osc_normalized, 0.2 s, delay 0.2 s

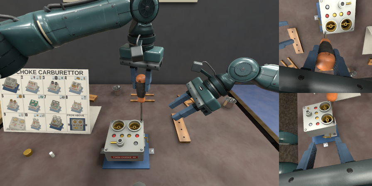R 415 -118 219, 1 72 -70, 100 0 1, 43. L 451 -6 295, 0 0 -100, 35 94 0, 31. Base. Head 0 37. Camera 116 0 519, 80 0 -60, 0 -100 0

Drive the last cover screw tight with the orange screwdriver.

[0.000, 0.000, 0.000, 0.000, 0.000, 0.000, 0.21, -0.003, -0.003, 0.002, 0.000, 0.004, 0.709, 1.00, 0.000, 0.000, 0.000, 0.000, 0.000]
